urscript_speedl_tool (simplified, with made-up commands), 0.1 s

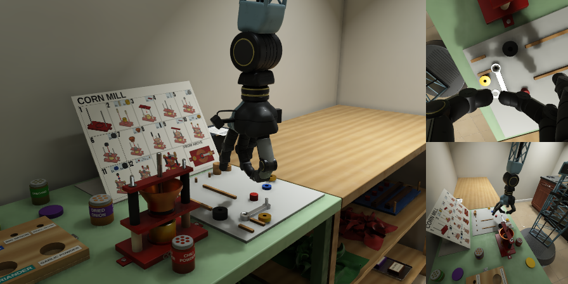R 88 322 820, 0 100 0, -37 0 93, 7, tips 0 -18 158, 30 100 174, 0 12 159, -30 100 174. Camera 431, 0 28 96, 100 1 0

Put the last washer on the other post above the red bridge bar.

speedl(in_tool([0.195, 0.022, -0.119, 0.04, -0.06, -0.52]), a=5)
rq_move(255)
set_thumb([0.000, 0.000, 0.000])
set_index([0.000, 0.000, 0.000])
set_middle([0.000, 0.000, 0.000])
set_ring([0.000, 0.000, 0.000])
